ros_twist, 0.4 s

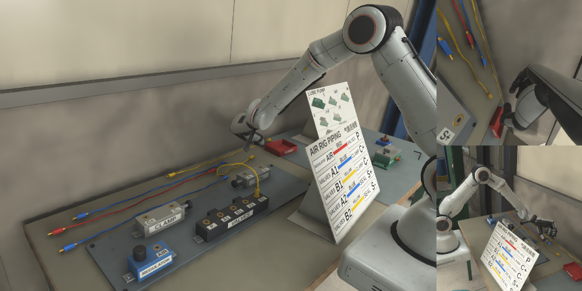R 759 -183 114, 7 -72 -70, 100 9 1, 17, tips 24 40 155, 24 94 156, 9 61 105, -14 57 94, -30 55 85. Base. Camera 6 741 627, 65 -63 -42, -68 -73 5

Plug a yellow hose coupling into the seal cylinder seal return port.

twist: {linear: {x: 0.069, y: -0.112, z: -0.122}, angular: {x: 0.14, y: 0.06, z: 0.13}}
gripper: {position: 0.016}
thumb: {thumb_x: 0.000, thumb_y: 0.000, thumb_z: 0.000}
index: {index_x: 0.000, index_y: 0.000, index_z: 0.000}
middle: {middle_x: 0.000, middle_y: 0.000, middle_z: 0.000}
ring: {ring_x: 0.000, ring_y: 0.000, ring_z: 0.000}
little: {little_x: 0.000, little_y: 0.000, little_z: 0.000}
cmd_vel: {linear: {x: 0.000, y: 0.000}, angular: {z: 0.000}}
